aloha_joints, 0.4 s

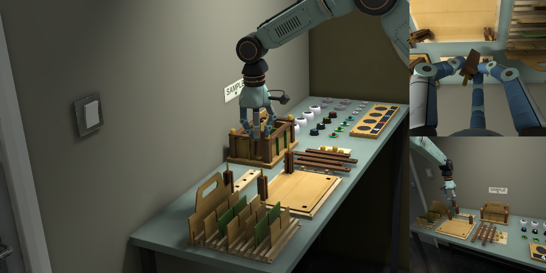R joints 0 25 87 0 60 -52, 529 -5 200, 0 -1 -100, 62 79 0, 13, tips 0 -29 146, 7 4 146, -5 4 146. Torso joints 272. Base. Camera 14 1422 772, 40 -85 -35, -91 -40 -8
[0.006, 0.436, 1.512, -0.005, 1.048, -0.911, 0.09, 0.000, -0.029, 0.146, 0.007, 0.004, 0.146, -0.005, 0.004, 0.146, 0.272, 0.000, 0.000, 0.000]

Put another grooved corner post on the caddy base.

[-0.036, 0.284, 1.809, -0.004, 0.910, -0.345, 0.00, 0.000, -0.020, 0.144, -0.005, -0.003, 0.139, 0.006, -0.003, 0.139, 0.272, 0.000, 0.000, 0.000]
